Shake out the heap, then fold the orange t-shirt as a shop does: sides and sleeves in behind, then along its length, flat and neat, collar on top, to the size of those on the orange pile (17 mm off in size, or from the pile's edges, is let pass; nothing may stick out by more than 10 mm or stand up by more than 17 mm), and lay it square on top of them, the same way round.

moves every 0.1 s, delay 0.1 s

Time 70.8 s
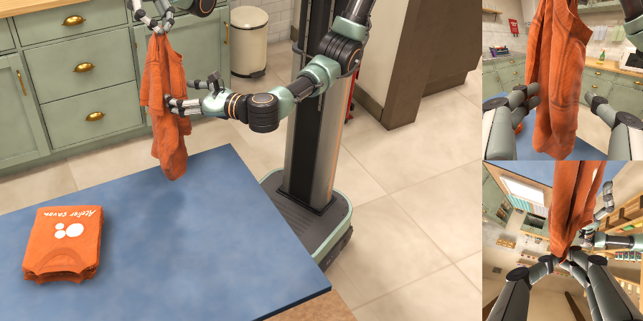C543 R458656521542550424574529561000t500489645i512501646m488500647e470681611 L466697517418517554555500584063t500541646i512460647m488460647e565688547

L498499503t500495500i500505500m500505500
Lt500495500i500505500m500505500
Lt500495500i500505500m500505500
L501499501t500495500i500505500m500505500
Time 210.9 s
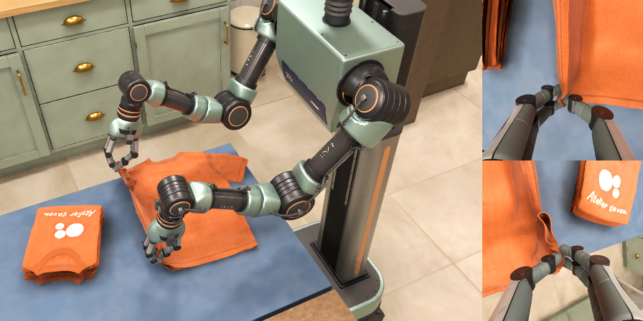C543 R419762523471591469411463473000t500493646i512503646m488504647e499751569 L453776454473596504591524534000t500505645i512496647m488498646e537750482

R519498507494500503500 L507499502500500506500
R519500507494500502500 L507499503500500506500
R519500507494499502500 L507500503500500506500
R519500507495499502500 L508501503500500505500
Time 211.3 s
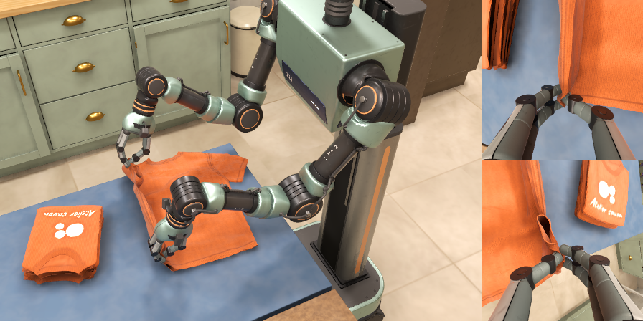C543 R426762526468586461413457477000t500493646i512503646m488504647e508756574 L455775455465594504589532534000t500505645i512496647m488498646e542754483

R519499507495499502500 L508501502499500505500
R518499506495499502500 L507500502499500506500
R518500507495500501500 L507500502499500506500
R518502507496500500500 L507500503500500505500
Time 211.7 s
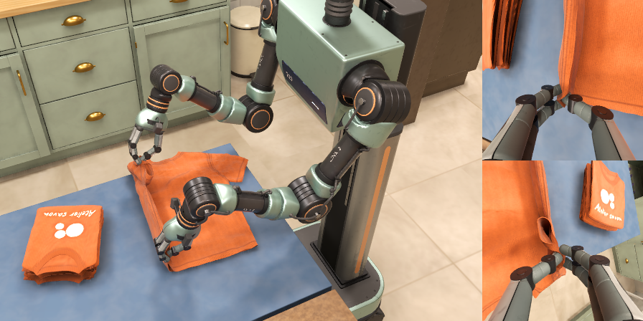C543 R434762528466582454415453479000t500493646i512503646m488504647e516760578 L458776456458591503586539534000t500505645i512496647m488498646e548757485

R518504506497499500500 L506501502500500504500
R517507506497499500500 L505501502499500503500
R516509505 L505502502499500503500
R515511506498500499500 L505502502500500503500
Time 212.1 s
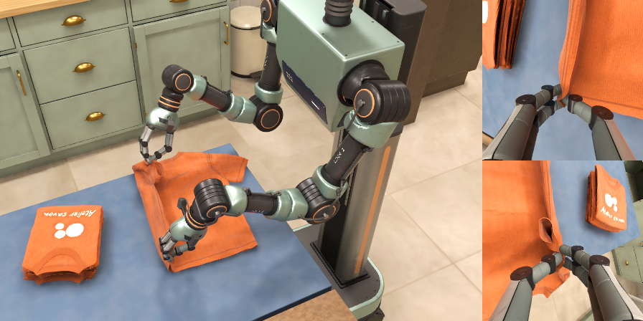C543 R441764531466580450415452480000t500493646i512503646m488504647e523762582 L460776456453588502583544533000t500505645i512496647m488499646e553759487

R515512505 L505502501500500503500
R514512505498499499500 L504501502500500503500
R514511505 L504502502499499503500
R514512506498499500500 L505503502499499503500
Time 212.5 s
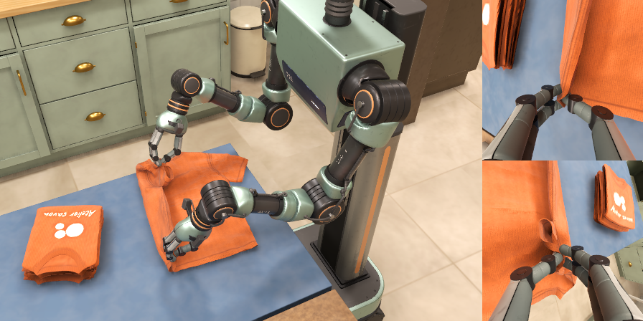C543 R446769532467579448414452481000t500493646i512503646m488504647e531763586 L461777457449586502581547533000t500505645i512496647m488499646e557761488

R514512505 L505502502500500503500
R514512505499500500500 L505503501500501503500
R513512504499500499500 L504504501500500503500
R513512504 L504504501
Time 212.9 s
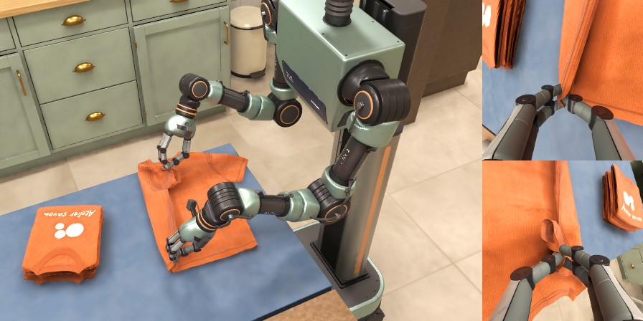C543 R453775535468578447414452482000t500493646i512503646m488504647e539764590 L463779458445584501579551533000t500505645i512496647m488499646e561762489

R511510504499500500500 L503503501500500502500
R508507503499500500500 L502501501
R504504502
hold
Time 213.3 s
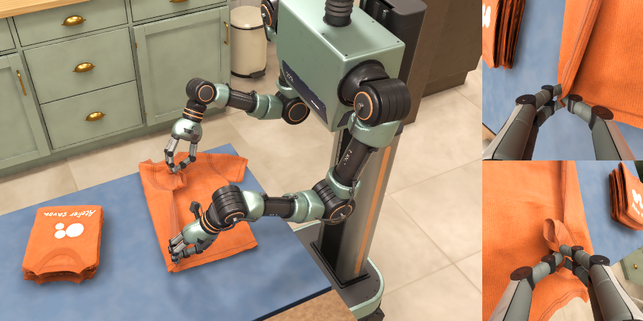C543 R456778536468578446414452482000t500493646i512503646m488504647e543763592 L464780458444583501578553533000t500505645i512496647m488499646e563762489

hold
hold
hold
R502500501 L502500500
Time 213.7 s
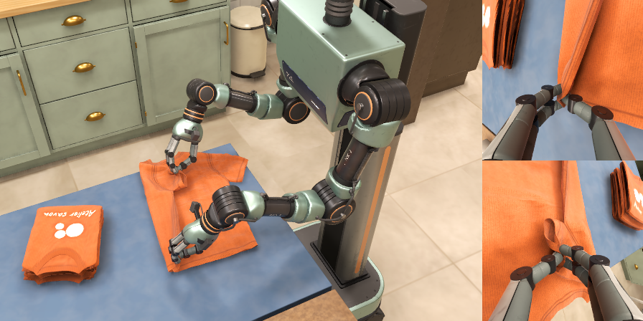C543 R456779536468578446414453482000t500493646i512503646m488504647e543763593 L464780458444583502578553533000t500505645i512496647m488499646e563762489

R503501501 L503501501
R504502501 L504502501
R504503502 L505502501
R504504502499499500500 L505502501
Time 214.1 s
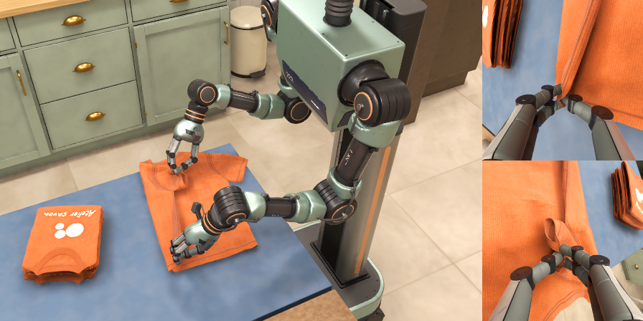C543 R457780536468578446414452482000t500493646i512503646m488504647e545763593 L465781458444583502578552533000t500505645i512496647m488499646e564763489

R504505503 L505503502
R504504502 L503502502
R503502501 L503501501
L502500500
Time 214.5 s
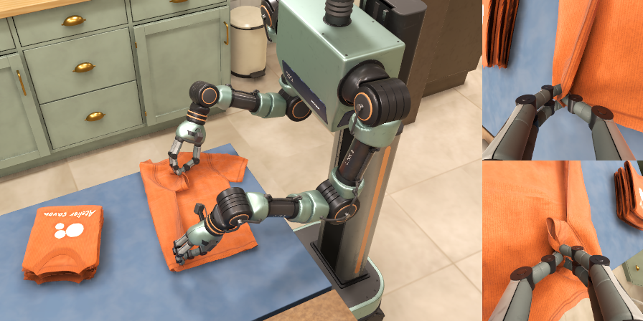C543 R458782537469577445414452482000t500493646i512503646m488504647e546763595 L466783459444583501578553533000t500505645i512496647m488499646e566763490

R501500501
hold
hold
hold
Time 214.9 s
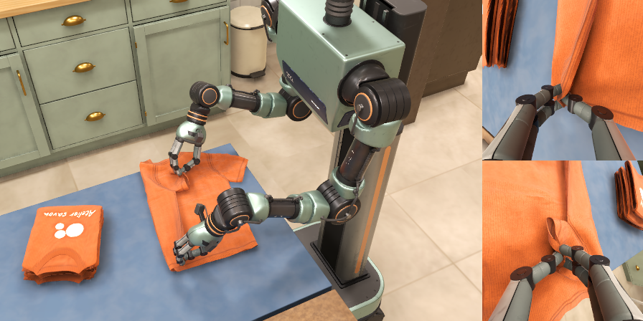C543 R458782537469577445414452482000t500493646i512503646m488504647e546763596 L466783458444583502578553533000t500505645i512496647m488499646e566763490

R501499500t500529482i500479488m500476486 Lt500473482m500520488
Rt500520488i500487492m500484491 Lt500482488i500515491m500512492
Rt500503496i500502498m500500497 Lt500499497i500499497m500496498
Rt500490500i500513500m500512499 Lt500512500i500488499m500485500
Rt500487501i500515501m500514500 Lt500515501i500486500m500483501
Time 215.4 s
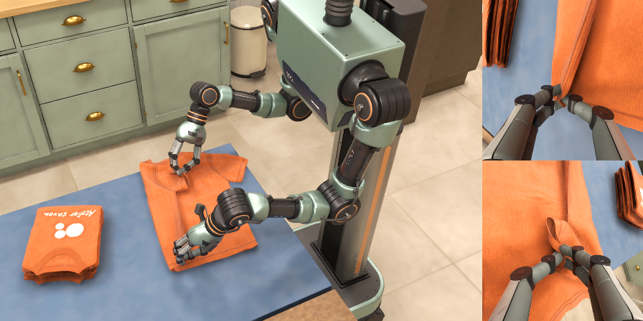C543 R458782537469578445414452481000t500492644i512505645m488506647e546763595 L466783458444583502578553533000t500505644i512494646m488497645e566763490

Rt500487501i500514501m500513500 Lt500516502i500486501m500484502
Rt500494500i500506500m500506500 Lt500507501i500494501m500493501
Rt500499500i500502500m500501500 Lt500501500m500499500
Li500501500m500501500
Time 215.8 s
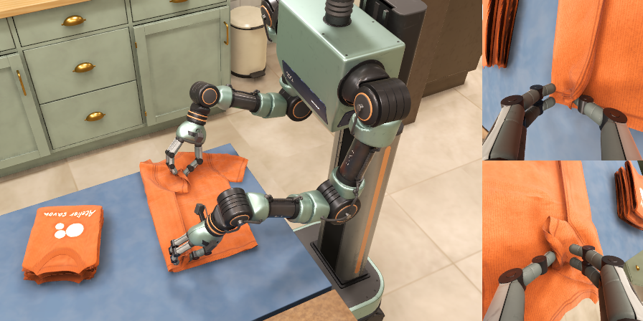C543 R458782537469577445414452482021t500480645i512519646m488518646e546763595 L466783458444583502578553533022t500520645i512481647m488481646e566763490

hold
Ri500499500 Lt500499500
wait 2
R504498502 L504498502
R507497503 L507497502
R511496505500500499500 L510495503
R513494505 L513494504
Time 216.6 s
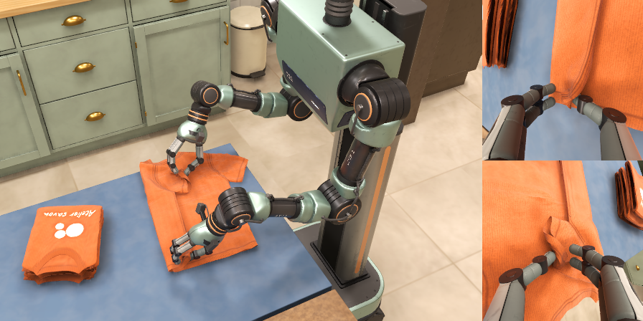C543 R460781538469578445414453482021t500480645i512518646m488518647e549763596 L468782459444583501578553533021t500519645i512482647m488482646e568763490

R512492506499500499500 L514492504500500499500
R510491507499499499500 L513490503
R508490507499499498500 L512489503501500499500
R507489507498499498500 L511488503501500499500
